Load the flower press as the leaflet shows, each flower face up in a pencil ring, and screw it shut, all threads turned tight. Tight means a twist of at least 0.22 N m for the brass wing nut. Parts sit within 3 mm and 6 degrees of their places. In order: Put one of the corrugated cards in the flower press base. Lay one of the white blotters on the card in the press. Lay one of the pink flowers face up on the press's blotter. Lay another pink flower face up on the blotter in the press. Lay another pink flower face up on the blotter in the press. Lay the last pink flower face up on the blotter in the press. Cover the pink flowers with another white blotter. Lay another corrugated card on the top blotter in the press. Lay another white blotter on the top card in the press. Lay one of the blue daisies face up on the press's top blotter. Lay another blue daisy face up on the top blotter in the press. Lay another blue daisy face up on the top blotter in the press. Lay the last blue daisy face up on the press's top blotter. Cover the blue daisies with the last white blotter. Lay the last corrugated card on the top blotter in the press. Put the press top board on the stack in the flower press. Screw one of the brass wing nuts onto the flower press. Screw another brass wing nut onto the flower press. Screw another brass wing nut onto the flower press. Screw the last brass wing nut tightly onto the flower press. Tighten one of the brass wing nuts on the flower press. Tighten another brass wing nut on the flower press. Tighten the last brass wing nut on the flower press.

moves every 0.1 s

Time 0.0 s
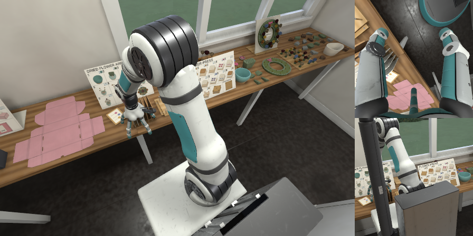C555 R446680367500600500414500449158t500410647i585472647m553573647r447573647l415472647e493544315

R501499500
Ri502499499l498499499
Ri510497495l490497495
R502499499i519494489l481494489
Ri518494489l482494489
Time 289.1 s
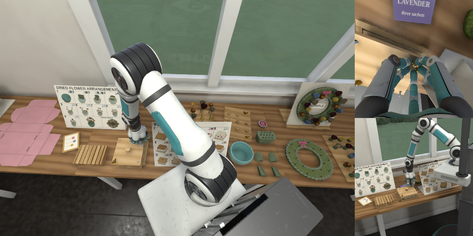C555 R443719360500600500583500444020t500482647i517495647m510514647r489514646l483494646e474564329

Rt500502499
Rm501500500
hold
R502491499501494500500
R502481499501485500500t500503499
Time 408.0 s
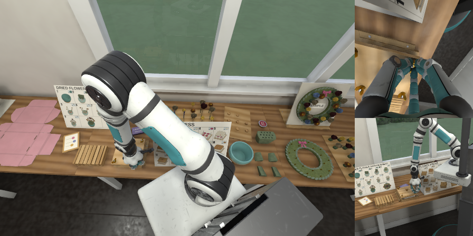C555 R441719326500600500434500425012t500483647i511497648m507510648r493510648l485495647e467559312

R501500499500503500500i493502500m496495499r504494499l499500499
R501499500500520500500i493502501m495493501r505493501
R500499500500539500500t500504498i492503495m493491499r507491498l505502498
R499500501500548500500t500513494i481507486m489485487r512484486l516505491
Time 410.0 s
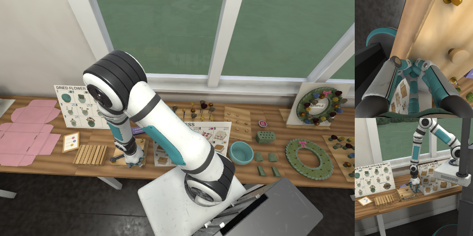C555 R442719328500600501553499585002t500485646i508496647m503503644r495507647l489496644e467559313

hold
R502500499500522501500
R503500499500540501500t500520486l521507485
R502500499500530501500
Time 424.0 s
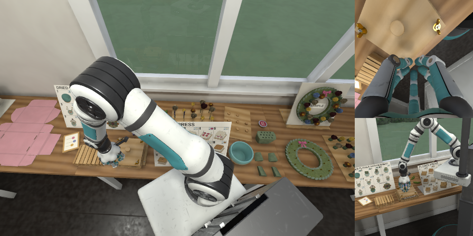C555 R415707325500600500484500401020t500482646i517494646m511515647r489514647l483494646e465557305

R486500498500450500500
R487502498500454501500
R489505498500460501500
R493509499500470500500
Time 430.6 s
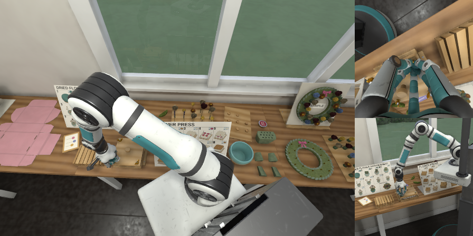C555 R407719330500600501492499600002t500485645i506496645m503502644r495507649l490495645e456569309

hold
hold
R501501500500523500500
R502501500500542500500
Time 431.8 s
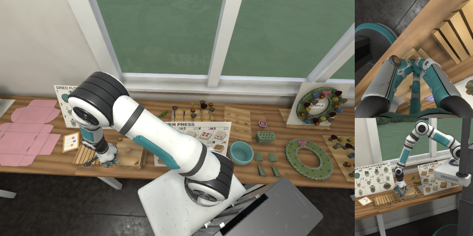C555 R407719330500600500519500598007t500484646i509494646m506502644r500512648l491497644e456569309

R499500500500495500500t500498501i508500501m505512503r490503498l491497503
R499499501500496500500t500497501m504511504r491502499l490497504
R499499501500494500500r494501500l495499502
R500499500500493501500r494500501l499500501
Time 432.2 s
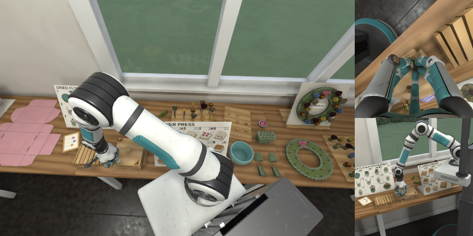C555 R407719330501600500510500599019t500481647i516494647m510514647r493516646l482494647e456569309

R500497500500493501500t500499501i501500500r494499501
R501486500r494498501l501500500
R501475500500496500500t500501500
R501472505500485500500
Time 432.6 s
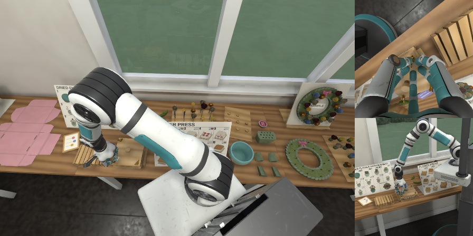C555 R407712330500600500499500600022t500481647i517494647m510514647r487514647l483494647e459566308

R502477510500471500500r502500500
R501486515500460500500
R500493517500453499500
R501497518500451499500
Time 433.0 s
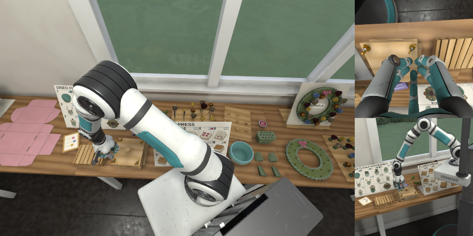C555 R406707337500600500441500581020t500481647i517494647m510514647r489515647l483494647e462563310

R501499517500451500500
R501499517500451500500
R501499517501450500500
R501499517501450500500
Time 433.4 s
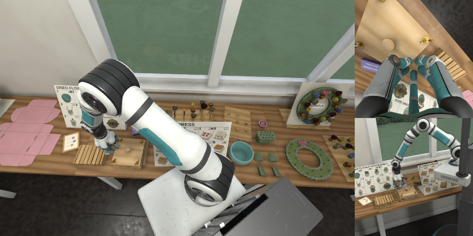C555 R406707344500600500402500520020t500481647i517494647m510514647r489515647l483494647e462564314

R501499517500451500500
R500499518500451500500
R500499518500451500500
R501499517500451500500
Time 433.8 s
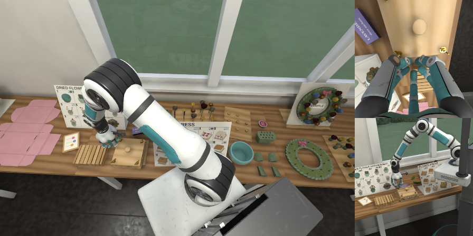C555 R406707352500600500414500449020t500481647i517494647m510514647r489515647l483494647e463566318

R501500516500451500500
R501502516501455500500
R501504513501462500500
R501509509500472500500
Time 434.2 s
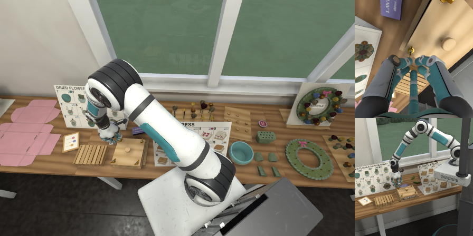C555 R406709358500600500460500408020t500481647i517494647m510514647r489515647l483494647e463569321

R501511506500482500500
R501508503500491500500
hold
hold
hold
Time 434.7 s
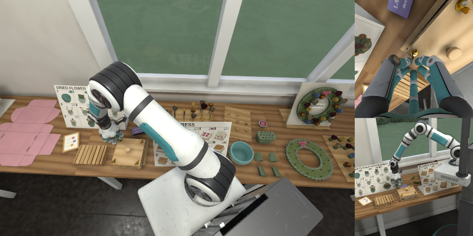C555 R406712360501600500471500404020t500481647i517494647m510514647r489515647l483494647e461572323

hold
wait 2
R508501502500504501500
R514503504500508501500
R512507504500506501500
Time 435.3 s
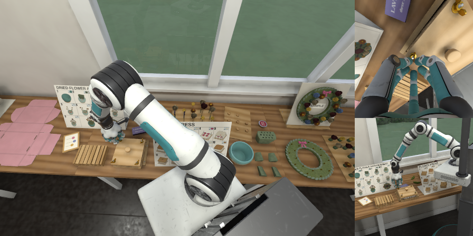C555 R409713361500600500466500406020t500481647i517494647m510514647r489515647l483494647e462571324

R507511501500503500500
R503513500
R502512500t500503500i499501500m499498500r502498500l502501500
R502507500t500506500i495502500m497495500r504495500l506502500
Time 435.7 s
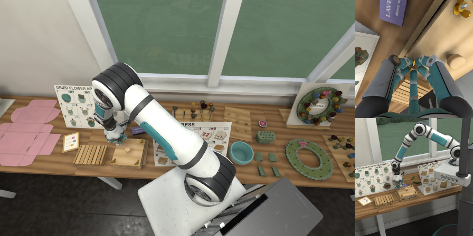C555 R410719361500600500463500407020t500482647i517494647m510514647r489514647l483494647e461575325

R501502500
Rt500500499i495502500m496495499r504495499l501501499
Ri495502500m496495500r504494499
Ri494501500m497495500r504494499
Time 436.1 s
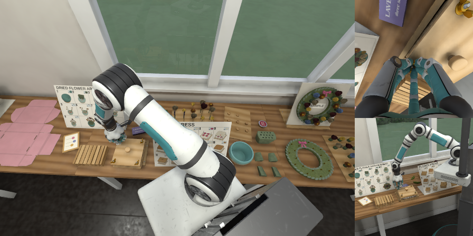C555 R410719361500600500463500407011t500483647i512496647m507509647r493510648l485495647e461575325

R501499499500504500500i494502499m496494501r504494500
R501499499500521500500i492503501m495494501r505493501
R500499500500539501500t500508496i487505492m491489491r509489491l511504494
R500500500500547501500t500517491i477509482m485480480r515479480l521507487
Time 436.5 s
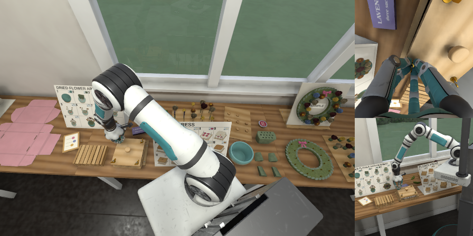C555 R410719361500600500444500417010t500482647i510495651m507508651r495509651l484495647e461575325

R500500500500549500500t500524485i469512470m479473469r518472469l527509480
R500499500500550500500i470512473m480475473r518474473l525508482
R500499500500550500500i471512475m481476475l523505484
R500499500499550500500t500520487r517474475
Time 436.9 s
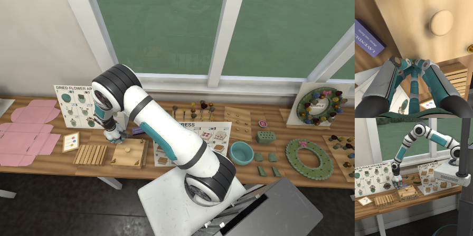C555 R409720361500600501401500484005t500485646i509494647m506504647r497508647l489498644e460576325

R500499500499550501500
R501499501500550501500
R501499501500550500500
R501499501499550500500l522503485
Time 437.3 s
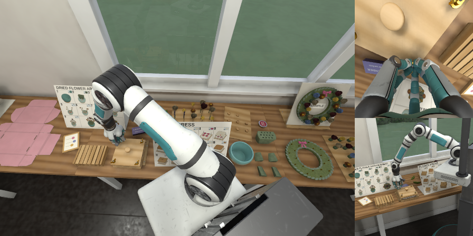C555 R409720362500600501416500554005t500484646i509494647m507503647r498508647l489498644e460576326

R501499501499550501500
R501499501500550501500m479481478r510476479l521500485
R500499500500548500500l522504483
R499499500500531500500r508476480
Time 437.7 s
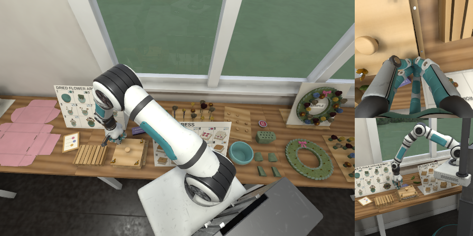C555 R409719363500600500464500593006t500484646i510492648m509500645r504507644l491500643e460576326

R499499500500512501500
hold
hold
R499499501500513501500
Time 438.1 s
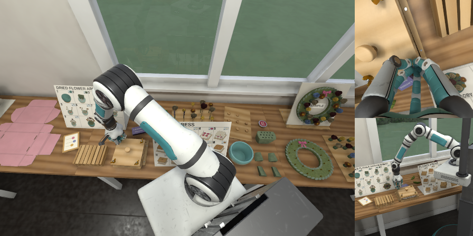C555 R409720363500600500481500598007t500484646i510493648m511498645r505507644l491501643e460576326

R499499501500523501500
R499499501500518501500
hold
hold
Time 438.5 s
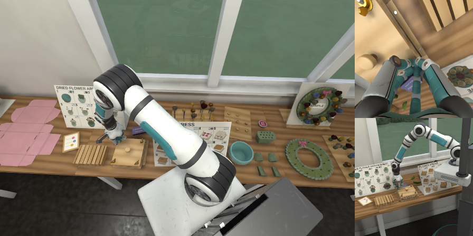C555 R409720363500600500502500600007t500485646i510493648m511498645r505507644l491501643e460576327

R499499501500518501500
R500499501500532501500
R500499501500524501500
hold
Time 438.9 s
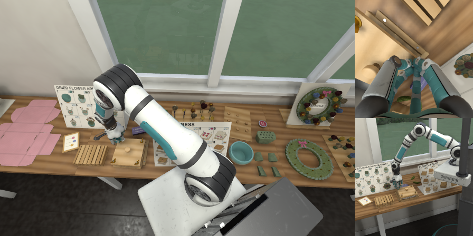C555 R409720363500600500530500595008t500485646i510493648m511498645r506507643l491501643e461576327

R500499501500503501500
hold
R499499501501503501500
R500499502501513501500
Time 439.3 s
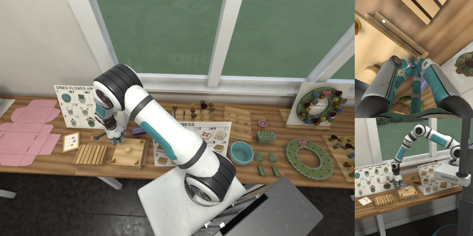C555 R410720363500600500532500595008t500485646i510492648m511498645r506507643l491501643e461576326

R500499502500522501500
R500499502500517501500
R500499502500508501500
hold
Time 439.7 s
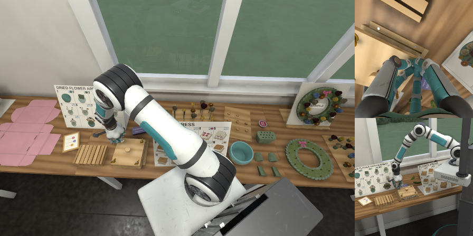C555 R410720363500600500550500587008t500485646i510492648m511498645r506507643l491501643e461576327

hold
R500499502501513501500
R500499502501523501500
R500499502500518501500
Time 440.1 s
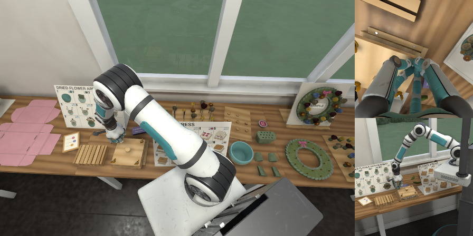C555 R410720363500600500563500578009t500485646i510492648m512498645r507507643l492501643e461576327

R500499502
hold
hold
R500499502501514501500
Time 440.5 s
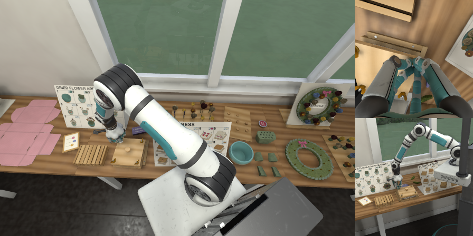C555 R410720363500600500567500575009t500485646i510491648m512498645r507507643l492501643e461576327

R501499502501524501500
R501499502501518501500
hold
R500499502
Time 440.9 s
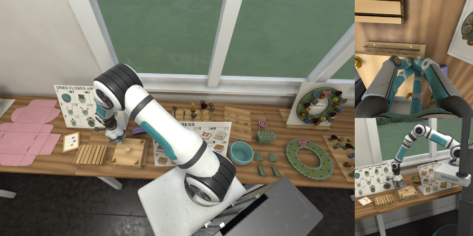C555 R410720363500600500581500559010t500485646i510491648m512497645r508507643l492501643e461576327

hold
R500499502500504501500
R501499502500514501500
R501499502501523501500
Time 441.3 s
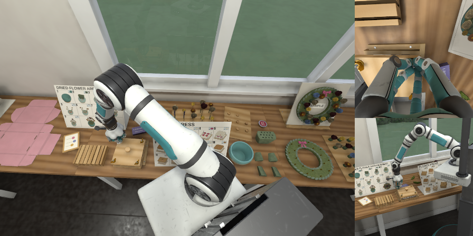C555 R410720363500600499587500549011t500485646i510491648m513497645r509508642l492501643e461576327

R501499502501518500500
hold
hold
R501499502501514501500
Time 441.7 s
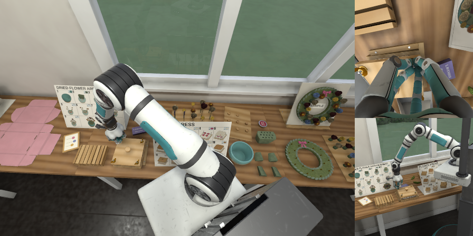C555 R410720363500600500592500539011t500485646i510491648m513497645r509508642l493501643e461576327

R502499502501524501500
R502499502501518501500
R502499503501508500500
hold
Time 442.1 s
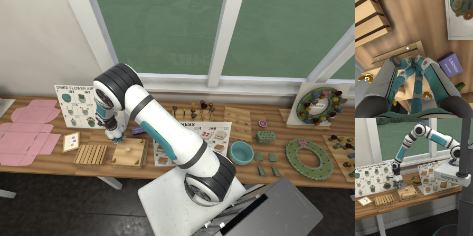C555 R410720363500600500598500522013t500485646i511489648m514497645r511508642l493502642e461576327

R501499503
R501499503500505501500
R502499503501515501500
R502499503501523501500
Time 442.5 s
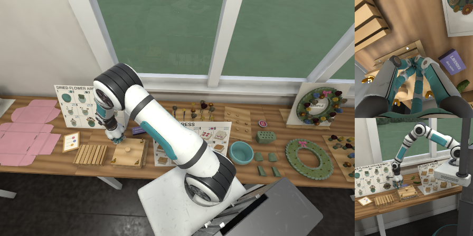C555 R411720362500600500599500511015t500485646i511488649m516496645r513508641l495502641e461576327

R502499503501518500500
R502499505501510500500r498475485l517501487
Rl511500492
hold
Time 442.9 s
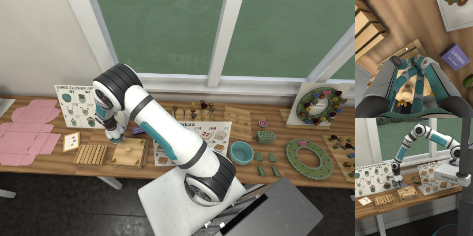C555 R411719362501600500600499502017t500485646i512487649m517495644r515508640l500503637e461576327

R502499505500503502500i467518474m472486479r499477485l510500492
R502499506500495502500t500515491i475515481m476491485r495482491l504498497
R501498506501487501500t500505497i490510492m486504496r486495501l492495505
R501499505501490501500t500498500i503506497m494516501r479506505l484492508
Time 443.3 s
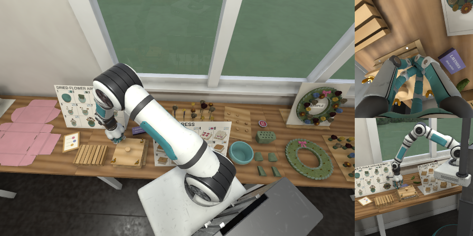C555 R411719362501600500599499516015t500483647i512487648m516497644r511509640l496501639e461575327

R501499505500497501500t500498500i504505498m497517503r480508506l483492509
R501499505500494501500i504505499r477509508
R500499505501488502500i502503500r475509510l495498502
R499499504501485502500i502503500r474507509
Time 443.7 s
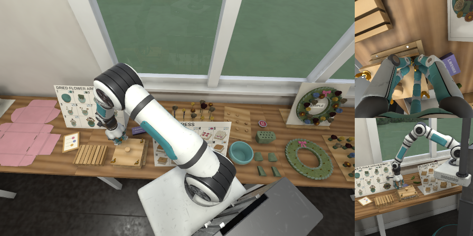C555 R411719363500600500595500530022t500481647i516493647m514512647r493518646l482495647e461576327

R498496504501485501500m496503500r480504505
R498485503501491501500r496498501
R500473502501494501500t500502499r505496499
R508469502500482501500r507495498
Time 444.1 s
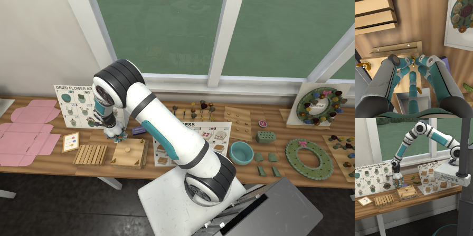C555 R410714363500600500591500542025t500481647i517494647m511514647r484518648l482494646e463572325

R518475501500466500500r506497498
R522485502500456500500
R524493502500452500500t500500501
R524498502500451500500
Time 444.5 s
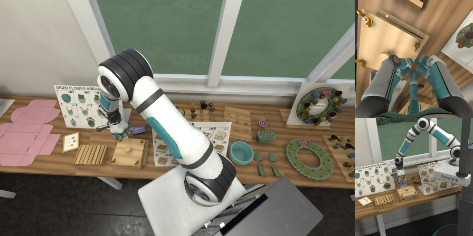C555 R419707364499600500551500586020t500483646i517494647m511514647r489515647l483494646e469564324

R524499501501451500500
R524499501501451499500
R524499501500451499500
R524499502500452500500
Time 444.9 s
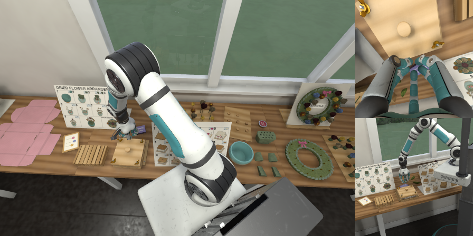C555 R430707365500600500471500596020t500482647i517494647m511514647r489515647l482494646e473561325

R524500502500453500500
R523500502500454500500
R522503501501456500500
R519507501501462499500
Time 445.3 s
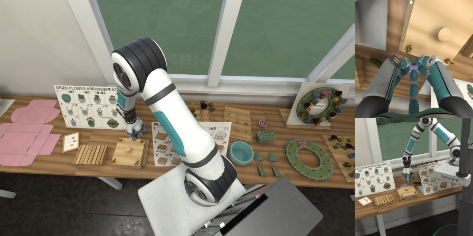C555 R439708365499600500418499557020t500482647i517494647m511514647r489515647l482494646e478559327

R514511501500473499500
R508511500500485500500
R504506499500494500500
hold
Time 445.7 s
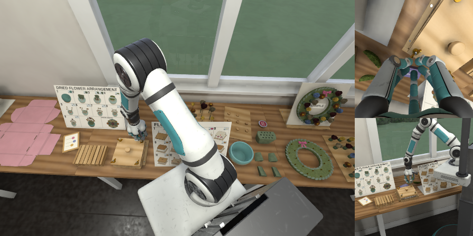C555 R442712365500600500408500540020t500482647i517494647m511514647r489515647l482494646e477561329

R501499500
hold
hold
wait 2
R502500497500509500500
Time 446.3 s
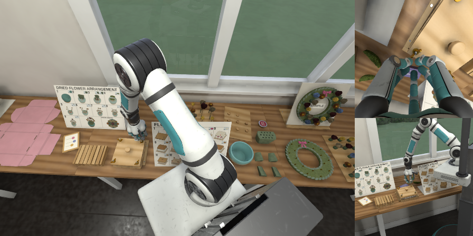C555 R442712365500600500409500541020t500482647i517494647m511514647r489515647l482494646e477561329

R502500494500519500500
R502501491500528500500
R502502490500533500500
R502504491500529500500
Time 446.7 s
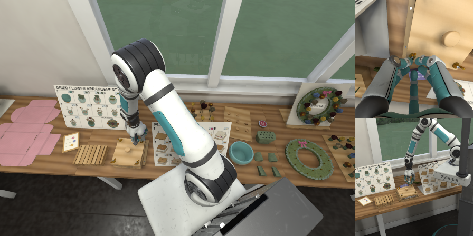C555 R442713362500600500434500575020t500482647i517494647m511514647r489515647l482494646e477561328

R502507493500521501500
R502512496500512501500
R502515499t500503500i498501500m499499500r501498500l501500500
R501511500t500506499i495502500m497496500r503496500l504501500
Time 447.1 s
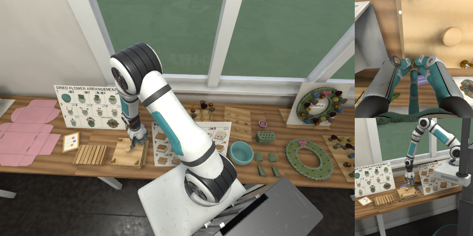C555 R442719361500600500446500584018t500484647i516495647m510514647r490514647l483494646e474564329

R501504500t500504499r503496500
Rt500500499i495502500m496496500r503495500l504501500
Ri494502500m496495500r503495500l501500500
Ri494501500r503495500
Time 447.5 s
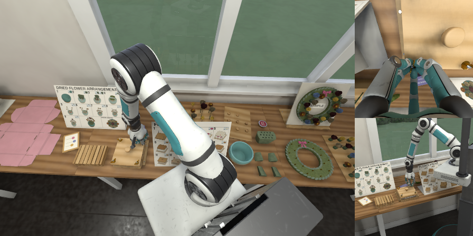C555 R442719361500600500446500584011t500483647i511496648m507510648r493510648l485494647e474564330

R501499500500503500500i493502500m496494500r504494499l500500499
R502499500500521500500i492503501m495493501r505493501
R502500501500541500500t500505497i489504495m494491495r507491495l508503496
R503500501500550500500t500514492i479507483m487483483r512483484l518507489
